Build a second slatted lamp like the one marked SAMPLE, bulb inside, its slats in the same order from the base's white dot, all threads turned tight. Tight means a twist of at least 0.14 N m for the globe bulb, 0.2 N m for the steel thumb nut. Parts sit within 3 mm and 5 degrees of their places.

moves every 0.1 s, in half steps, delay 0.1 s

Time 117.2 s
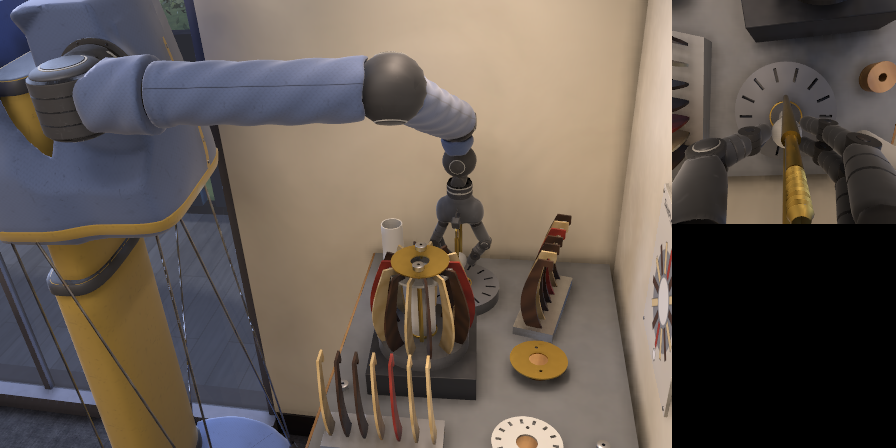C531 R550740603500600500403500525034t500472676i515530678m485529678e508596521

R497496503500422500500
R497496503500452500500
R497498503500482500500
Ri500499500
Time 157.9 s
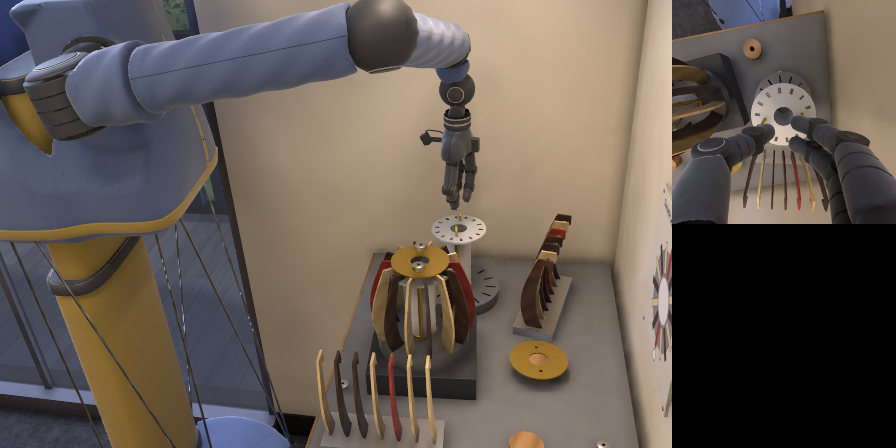C531 R549697604500600501545500589018t500477677i515518678m485517678e505571513

Rt500504500 B505500500
Rt500503501 B514499500
Rt500503499i500498499m500498499 B524498500
Rt500509497i500493498m500493498 B531497499
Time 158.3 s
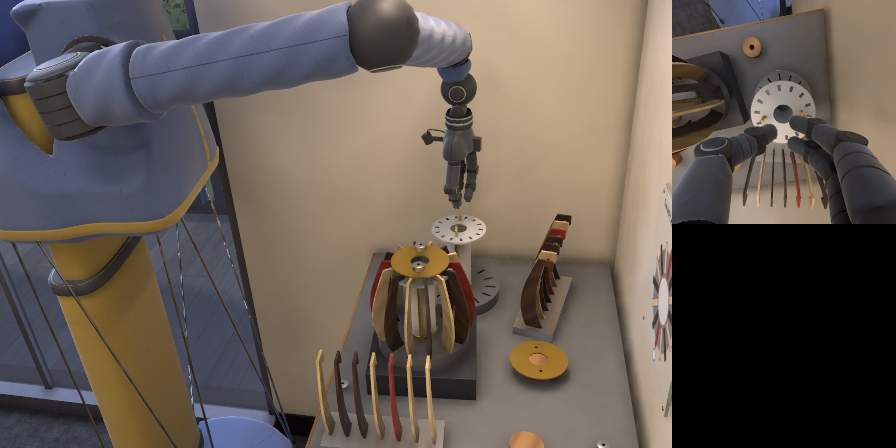C531 R551697603500600500545500589013t500480676i515516678m485516678e507571512

Rt500501500i500501500m500501500 B534497499
B533497500
B527497500
Ri500502501 B519498500
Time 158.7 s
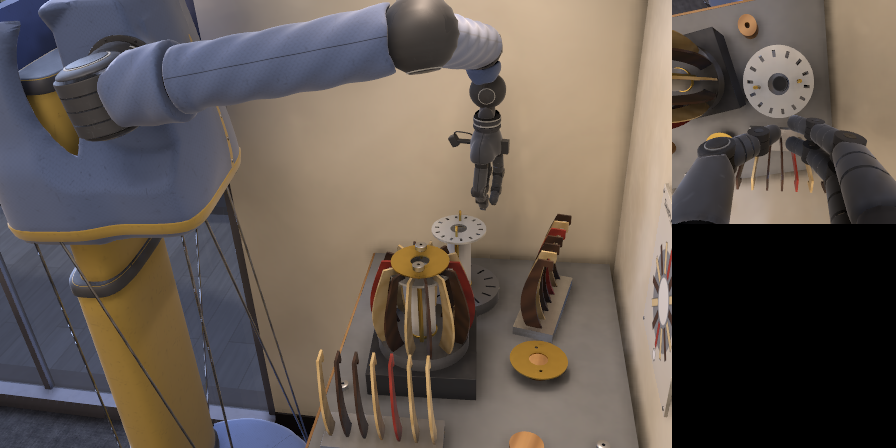C531 R566698599499600501546500589009t500483676i515515677m485514677e521571508

hold
hold
hold
hold
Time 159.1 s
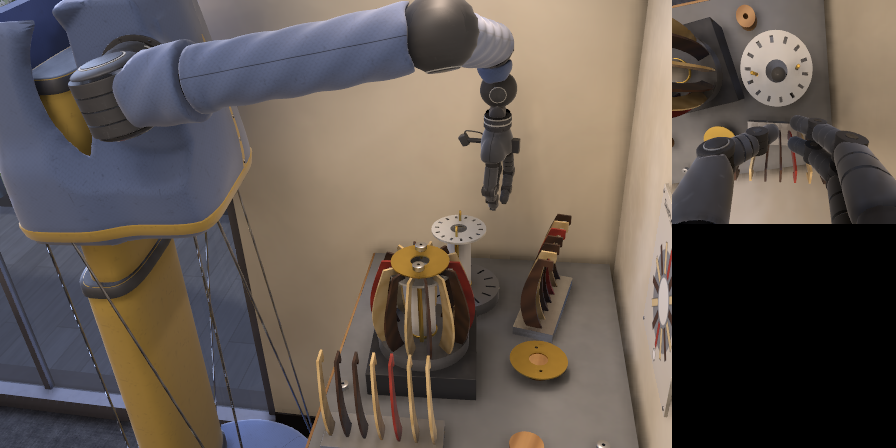C531 R570697598500600501546500589012t500482676i515517678m485516678e525570507

hold
R513486502
R525468506
R556468514498500501500
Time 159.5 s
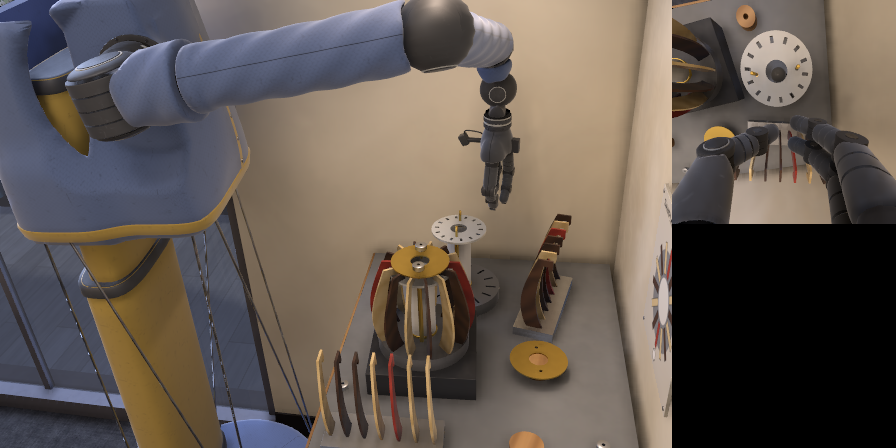C531 R571697598500600501546500589012t500482676i515517678m485516678e525570507

R586482521496500501500
R609492525494500502500e514506601
R615500525
R610510525496498499500
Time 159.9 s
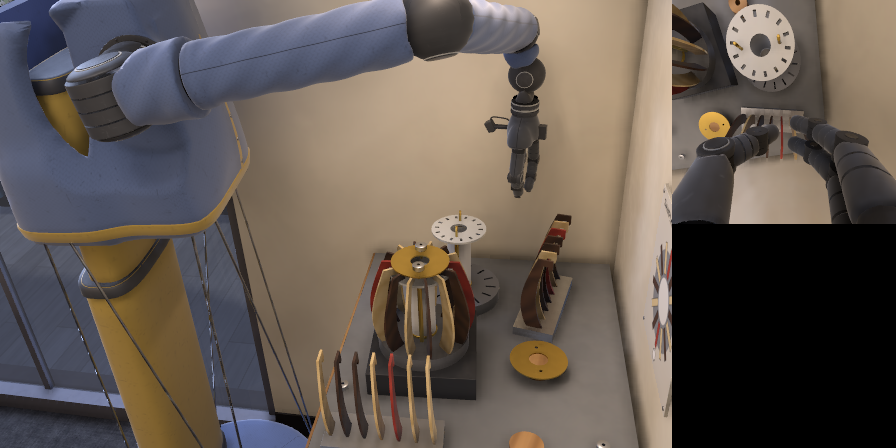C531 R588692601498600499545502589012t500482676i515517678m485516678e527569521

R602522519496498499500
R577544515
R546568509
R518570504e499558551
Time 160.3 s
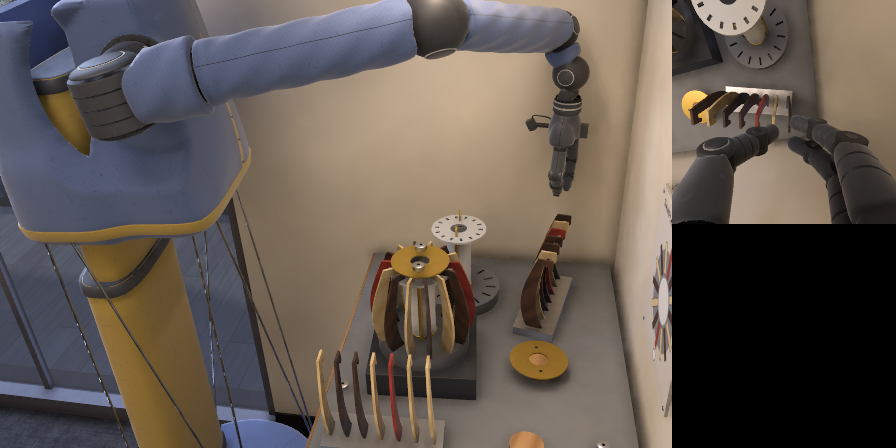C531 R610698605496600496545505589012t500482676i515517678m485516678e529578544

R504554501499500496500e498542530
R498528501
hold
hold
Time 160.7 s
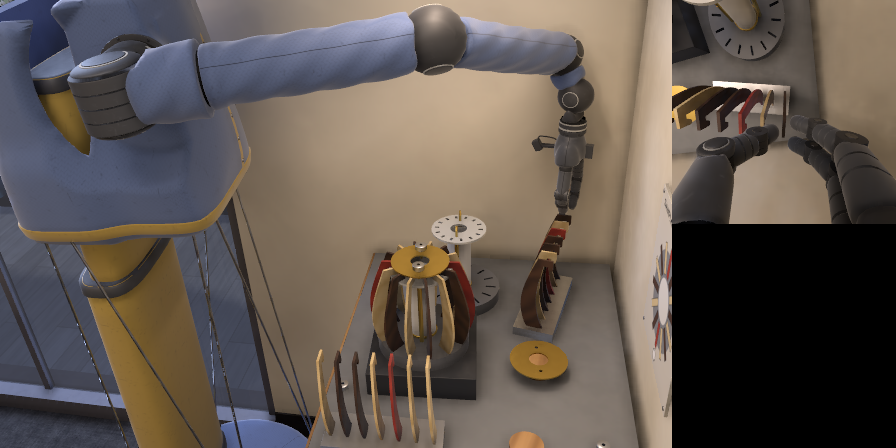C531 R613710605497600496545505589012t500482676i515517678m485516678e529587550

hold
hold
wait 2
R497498499
hold
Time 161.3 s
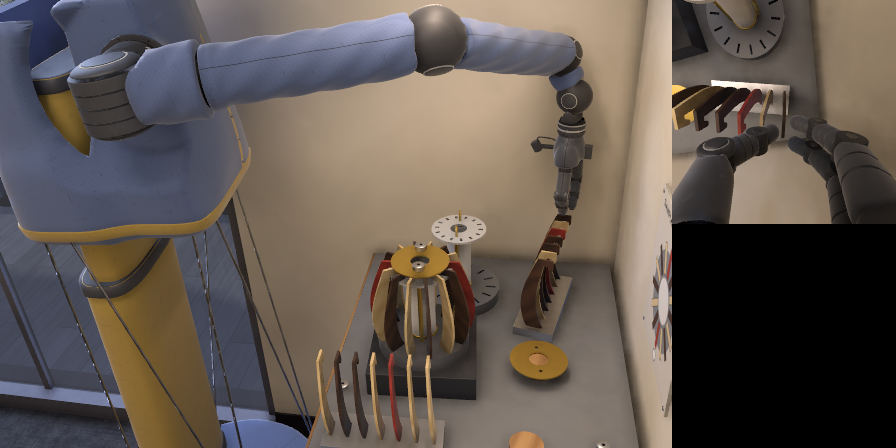C531 R613710605497600496545505589012t500482676i515517678m485516678e529586549

hold
hold
R499514503
R499530503498502501500
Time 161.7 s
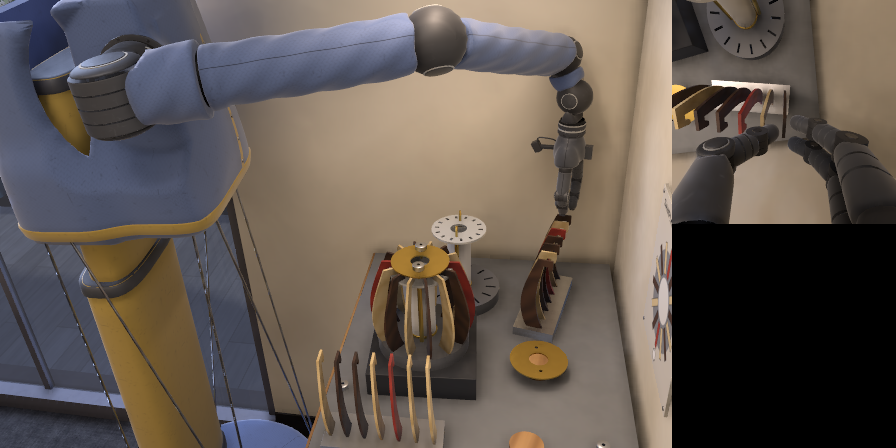C531 R613710605498600496545505589012t500482676i515517678m485516678e529586549

R497536503
R497528503
R496516501
hold
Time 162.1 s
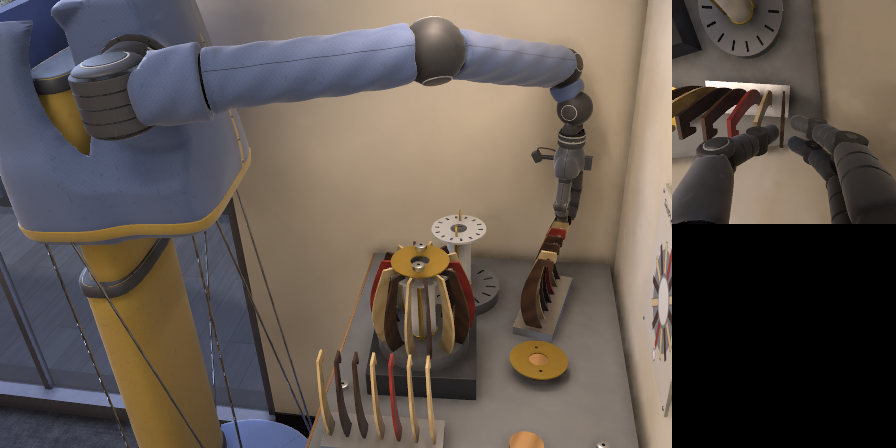C531 R613717606497600495545506589012t500482676i515517678m485516678e529592552

hold
hold
Rt500503500i500496500m500497500
Rt500504500i500495500m500496500
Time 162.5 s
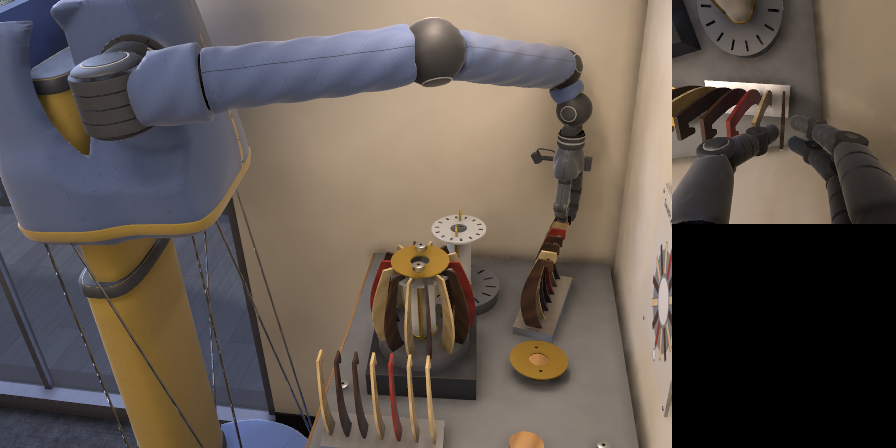C531 R613718605497600495545506589012t500482676i515517678m485516678e529592552

Rt500504500i500495500m500496500
Rt500504500i500495500m500496500
Rt500504500i500495500m500496500
Rt500499500i500495500m500496500
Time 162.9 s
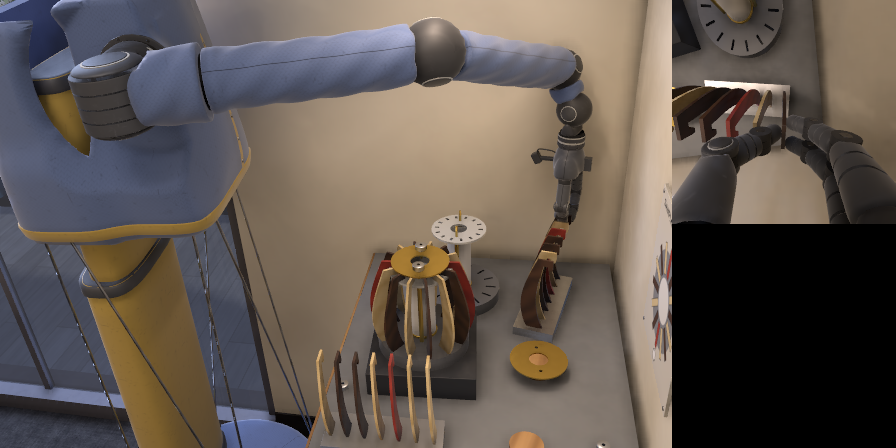C531 R613718605497600495545506589003t500486677i515511678m485512678e529592552

Rt500505498i500496498m500497499
Rt500516492i500488494m500489495
Rt500528486i500481490m500482491
Rt500529483i500478488m500479489
R496494501i500477488
